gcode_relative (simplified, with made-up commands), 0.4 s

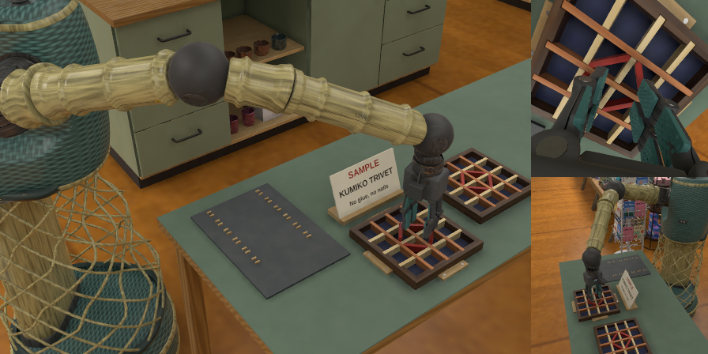R 991 -316 65, 1 0 -100, 82 -57 1, 39. Base. Camera 747 -1398 982, -7 80 -59, 100 7 -3

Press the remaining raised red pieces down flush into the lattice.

G91 G1 X-5.3 Y0.7 Z-11.7 A0.0 B-0.3 C-12.6 S38.7
